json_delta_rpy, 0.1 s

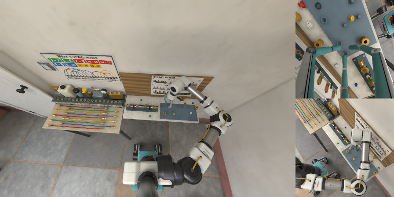R 546 -199 92, 0 1 -100, -46 89 1, 27, tips 0 -20 200, 17 10 200, -18 10 200. Base. Camera 125 -7 980, 47 1 -88, 1 -100 0

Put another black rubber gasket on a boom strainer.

{"arm": {"position": {"x": 0.4, "y": -22.9, "z": -3.3}, "grip": 0.15}}
